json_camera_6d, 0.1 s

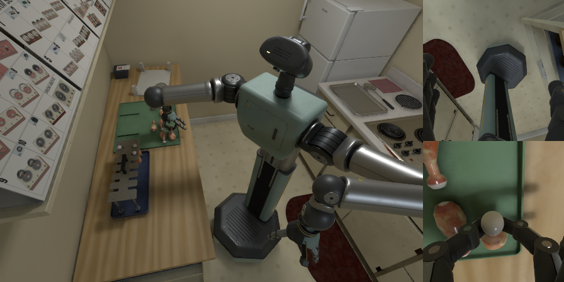R -269 -85 1486, 3 67 74, 98 -15 10, 8, tips 0 -15 144, 23 90 139, 0 11 146, -23 90 139. L 271 346 738, -1 68 74, -95 -24 21, 126, tips 0 76 145, 23 -74 147, 0 -74 147, -23 -74 147. Base. Camera 1106, 1 -68 -74
{"right": {"position": [-0.269, -0.085, 1.486], "rotation": [-0.180, -0.727, 0.663, 0.983, -0.150, 0.102], "gripper": 0.008, "thumb": [0.000, -0.015, 0.144], "index": [0.023, 0.090, 0.139], "middle": [0.000, 0.011, 0.146], "ring": [-0.023, 0.090, 0.139]}, "left": {"position": [0.271, 0.346, 0.738], "rotation": [-0.324, 0.695, -0.642, -0.946, -0.244, 0.213], "gripper": 0.126, "thumb": [0.000, 0.076, 0.145], "index": [0.023, -0.074, 0.147], "middle": [0.000, -0.074, 0.147], "ring": [-0.023, -0.074, 0.147]}, "base": [0.000, 0.000, 0.000]}

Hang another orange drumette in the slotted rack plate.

{"right": {"position": [-0.267, -0.087, 1.472], "rotation": [-0.184, -0.731, 0.657, 0.983, -0.152, 0.106], "gripper": 0.000, "thumb": [0.000, -0.012, 0.143], "index": [0.023, 0.089, 0.139], "middle": [0.000, 0.008, 0.145], "ring": [-0.023, 0.095, 0.135]}, "left": {"position": [0.271, 0.347, 0.738], "rotation": [-0.324, 0.695, -0.642, -0.946, -0.245, 0.212], "gripper": 0.126, "thumb": [0.000, 0.076, 0.145], "index": [0.023, -0.074, 0.147], "middle": [0.000, -0.074, 0.147], "ring": [-0.023, -0.074, 0.147]}, "base": [0.000, 0.000, 0.000]}
